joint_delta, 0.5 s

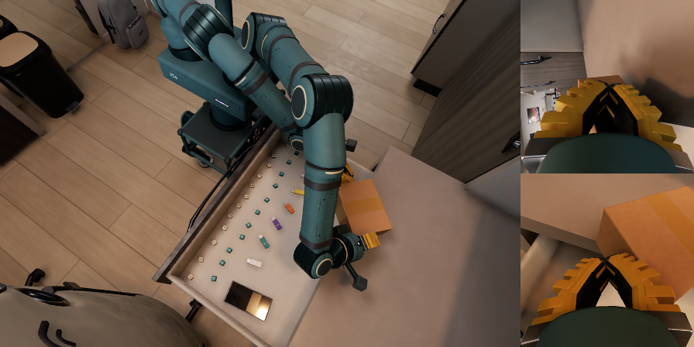R joints -60 87 21 67 137 3 -20, 214 580 262, -8 83 -55, 89 31 34, 0. L joints 42 50 -4 74 102 -83 47, 355 705 274, -70 59 -41, 29 -29 -91, 0. Torso joints 14. Camera 639 516 974, -37 -20 -90, -54 84 4

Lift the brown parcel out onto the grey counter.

R514580599367448413461501 L522530496427497512453500
